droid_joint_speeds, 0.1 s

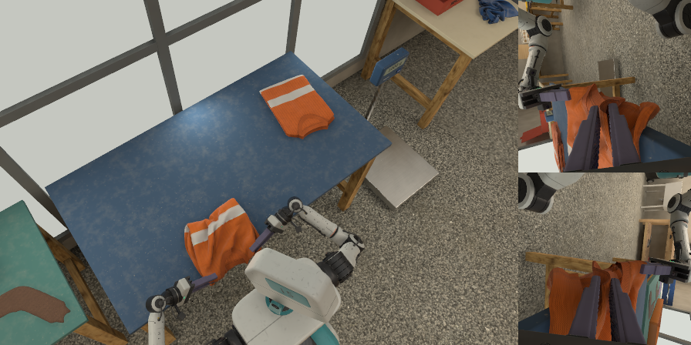R joints 8 39 -10 114 -78 84 -149, 346 -101 35, -10 89 -44, 6 45 89, 14. L joints 7 51 -16 116 -71 72 -151, 343 110 37, -6 -89 -44, -8 45 -89, 13. Torso joints 277. Base. Camera -87 248 1684, 38 -31 -87, -59 -80 3

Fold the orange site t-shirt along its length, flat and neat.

[-0.01, 0.02, 0.02, -0.01, 0.02, 0.01, -0.02, 0.94, 0.00, 0.01, 0.02, -0.02, 0.02, 0.02, -0.02, 0.94, 0.000, 0.000, 0.000, 0.00]
